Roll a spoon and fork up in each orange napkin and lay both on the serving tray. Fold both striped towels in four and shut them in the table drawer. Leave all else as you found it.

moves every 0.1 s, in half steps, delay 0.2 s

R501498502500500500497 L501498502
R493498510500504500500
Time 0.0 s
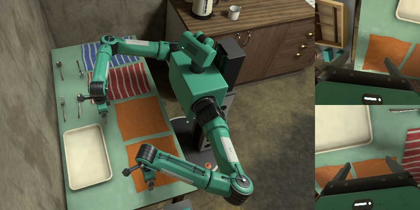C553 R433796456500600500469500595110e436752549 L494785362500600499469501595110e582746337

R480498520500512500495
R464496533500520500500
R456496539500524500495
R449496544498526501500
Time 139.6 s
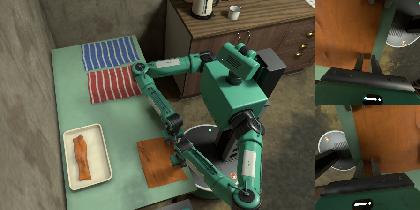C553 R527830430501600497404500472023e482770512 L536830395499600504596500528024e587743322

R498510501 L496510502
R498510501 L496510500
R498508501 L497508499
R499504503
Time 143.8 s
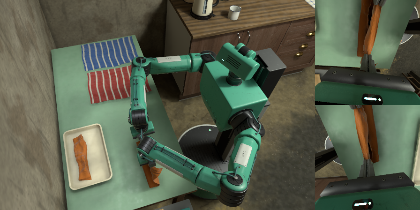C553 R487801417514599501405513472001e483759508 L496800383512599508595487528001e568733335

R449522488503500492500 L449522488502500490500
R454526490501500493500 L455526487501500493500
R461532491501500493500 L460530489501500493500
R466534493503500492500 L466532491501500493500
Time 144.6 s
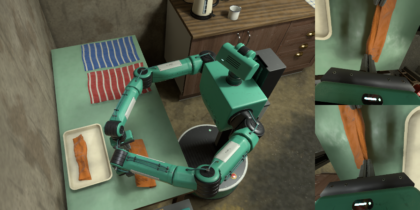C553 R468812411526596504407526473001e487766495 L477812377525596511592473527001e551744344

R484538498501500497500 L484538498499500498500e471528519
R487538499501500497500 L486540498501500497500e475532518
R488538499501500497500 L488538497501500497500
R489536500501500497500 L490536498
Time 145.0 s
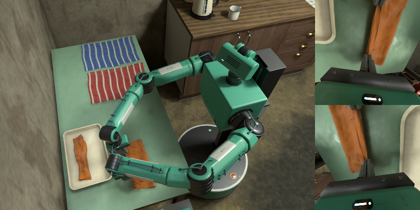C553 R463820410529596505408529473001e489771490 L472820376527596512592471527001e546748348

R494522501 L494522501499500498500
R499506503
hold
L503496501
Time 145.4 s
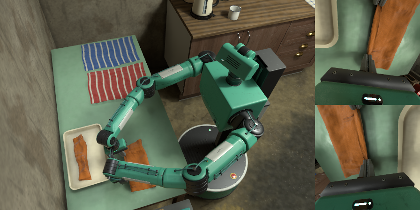C553 R461827409531595506409531473001e491773488 L470827375528595512591469527001e544752349

R502498504
hold
hold
hold
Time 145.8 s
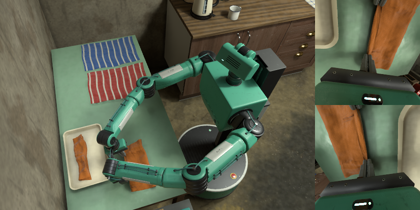C553 R461827409530595506409531473001e491773488 L470827375528595512591469527001e543752349

R499504503498500505500 L499504503498500505500
R496512502496500511500e495500509 L496510502496500511500
R496514502495500513500e492500512 L496512500496500515500
R496510502496500515510e492500512 L496510500496500515510
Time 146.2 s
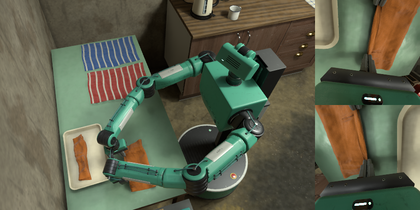C553 R460828409527596504408527473001e490773489 L470828375525596511592473527001e544752349

R496508502498500510507e499502507 L497506499498500510507
R496502502499500507505 L498502501498500505514
R498494501498500505500 L498494501498500505500
R501490502498500505500 L501490502498500505500
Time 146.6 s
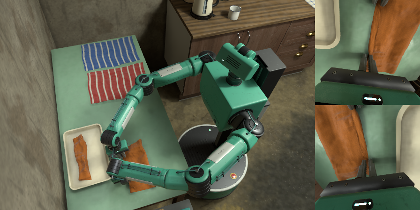C553 R459830409520598502406520472008e489773492 L469830375518598509594480527015e546752347

hold
R502496504
hold
hold
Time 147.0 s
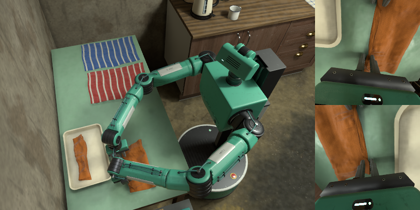C553 R459829409517598502405517472016e488772493 L469829375516598508595483528015e547751346

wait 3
L501498502
R503494503498500501505 L503494501501500502506
R504484505499500503500 L504484500500500504500
R506472508499500507508 L509472500496500506513e511478495
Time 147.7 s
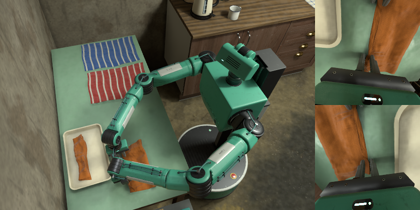C553 R459829409517598502406517472019e488772494 L468829375516598508595483527015e547751346

R508464509498500510500 L511462500497500508500
R510462513498500510505 L513460501497500508505
R513466514497500508500 L517466499497500508500
R518472516498500505505 L523472498499500507505
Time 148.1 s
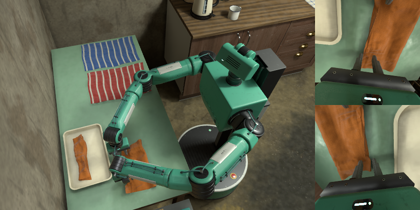C553 R460824410512599500405512472034e486768498 L470824374511599507595488528033e551746343

R526482524498500505500 L536480497498498505500
R535488530498500505507 L549488496498500505507
R544494540498500505500 L561494495498500505500e547488468
R550496544498500505507 L567496494499500507508e555488465
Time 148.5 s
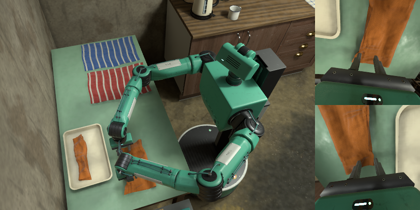C553 R464819414508600499404507472046e483766506 L476819373506600505596493528045e559743337

R552498545499500507500 L570496495498500505500e557492466
R550498544498500505505e491492550 L567498494498500505504e556494469
R546498541498500505500 L563498494498500505500
R537498534 L550498495
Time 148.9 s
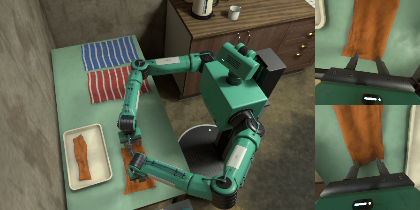C553 R475819422503600498404502472058e481765518 L489819372501600504596498528057e572740330

R521500519 L528498499
R506500508500500500500 L509498500500500500500
hold
hold
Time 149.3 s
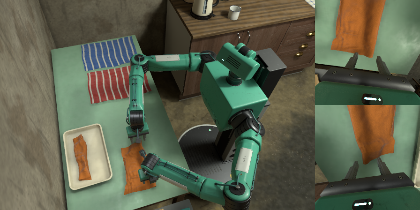C553 R481819428501600497404500472058e480764523 L498819371499600504596500528057e578740327

L502498504
hold
R503496501
hold
hold
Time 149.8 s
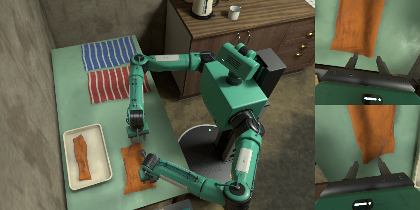C553 R481819428501600497404500472058e480764523 L498819371499600504596500528057e578740327

R501498502
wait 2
R501506502 L502506504
R501518502500500500497 L503518503
R501530502 L504530500
R502536499 L504534498500500500497
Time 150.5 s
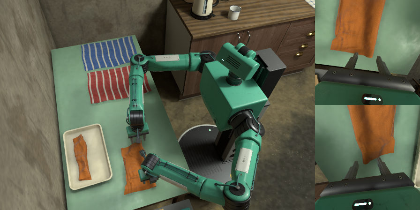C553 R481820428501600497404500472058e480765522 L498820371499600504596500528057e578741327

R502538499 L504536500
R500536500 L504538500
R501534502500500500497 L504534500e488510503
R501528502 L503528501
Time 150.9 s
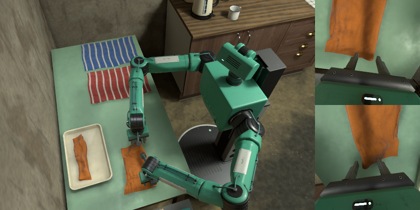C553 R481827427501600497404500472055e480770522 L498828371499600504596500528054e577745326

R501516502 L503516501
L503506501
hold
R501502502
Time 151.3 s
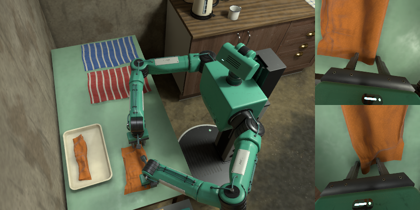C553 R480832427501600497404500472052e480772522 L499832370499600504596500528055e576746326

R501502502500500500496 L501500502500500500495
hold
hold
hold
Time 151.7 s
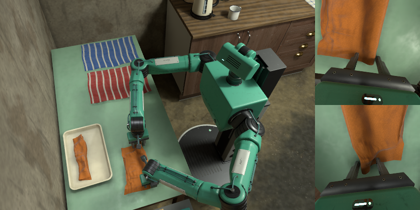C553 R480832427500600497404499472048e480772522 L499832370498600504596501528050e576746326

R502502504499500498495 L503500501499500498495
hold
R503502503
hold
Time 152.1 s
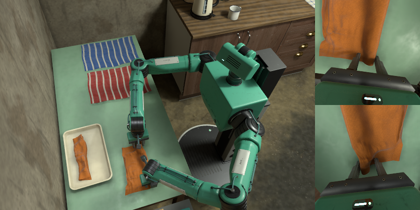C553 R480832427500600496404499472043e480772522 L499832370498600503596501528045e576746326

hold
hold
hold
hold
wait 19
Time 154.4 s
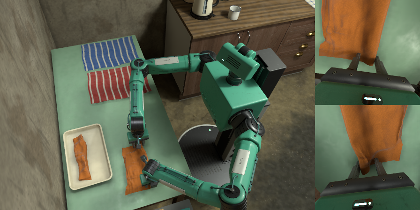C553 R480832427500600496404499472043e480772522 L499832370499600503596500528045e576746326

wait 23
R503502503502500499492 L503500501500500500492
hold
hold
hold
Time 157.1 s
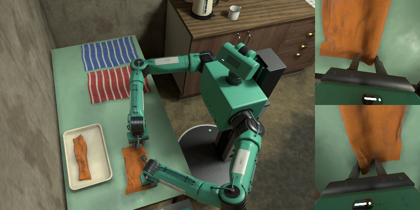C553 R480832427500600497404499472035e480772522 L499832370498600503596501528037e576746326

R502502504499500498492 L502500504499500498492
hold
hold
R503502503500500500493 L503500501500500500492
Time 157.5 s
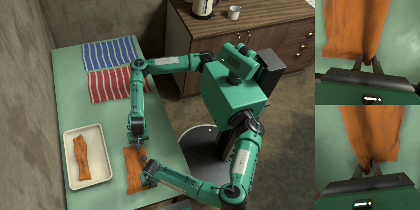C553 R480832427500600497404499472028e480772522 L499832370499600503596500528029e576745326

hold
hold
R503502503501500497492 L501500502502500499493
hold
